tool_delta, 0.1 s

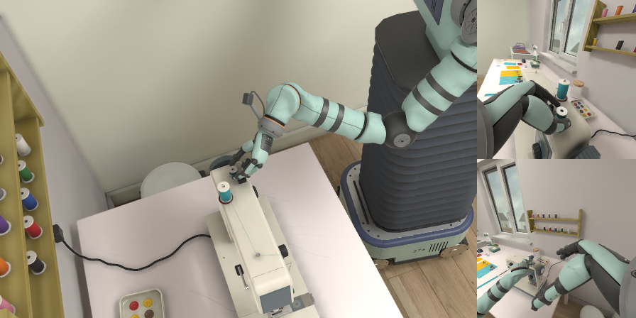R 22 736 1122, 21 65 -73, -92 -13 -38, 81, tips 13 -10 103, 18 89 104, 3 90 105. L -125 1016 722, -79 59 -16, -18 2 98, 16, tips 13 -20 104, 13 -59 105, 6 -36 62. Camera 1298, -9 80 59, 99 11 0

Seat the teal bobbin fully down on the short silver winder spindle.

R500500500500500500500 L507500495502500498501t500500500i500500500m500500501
